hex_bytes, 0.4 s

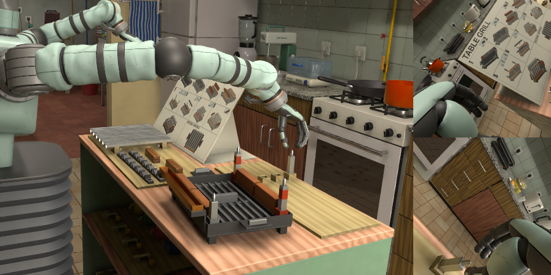R 246 356 1255, 8 97 -22, 94 0 34, 23, tips 12 22 105, 17 57 105, 4 57 105. L -255 223 1798, 0 100 -1, -100 0 -2, 40, tips 13 -13 104, 18 -65 105, 3 -66 105. Base. Camera 1340, 1 27 96, 100 -4 0

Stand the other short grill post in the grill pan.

7F77FD80D7FE7E9804B8A80080080080080080080080080080A8037FA800800800816800800800800800800800800800800800800
